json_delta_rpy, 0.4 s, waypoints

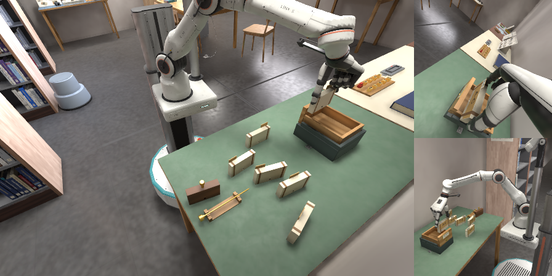R 541 506 1034, 2 -1 -100, -15 99 -1, 85, tips 22 -4 177, 21 139 179, 9 64 89, -15 61 79, -31 59 72. Base. Camera 993 -193 1492, -67 25 -70, 40 91 -6

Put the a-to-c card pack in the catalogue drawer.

{"arm": {"position": {"x": -9.0, "y": 36.6, "z": 12.5}, "rotation": {"roll": 0.3, "pitch": -0.4, "yaw": -2.9}, "grip": 0.51, "thumb": {"thumb_x": 0.1, "thumb_y": 16.2, "thumb_z": 2.6}, "index": {"index_x": 0.1, "index_y": -13.9, "index_z": 2.7}, "middle": {"middle_x": 0.1, "middle_y": -0.8, "middle_z": 0.5}, "ring": {"ring_x": -0.4, "ring_y": 0.5, "ring_z": -0.3}, "little": {"little_x": 0.7, "little_y": -0.1, "little_z": 0.0}}, "base": {"forward": -0.2, "left": -0.1, "turn_left": 0.0}}
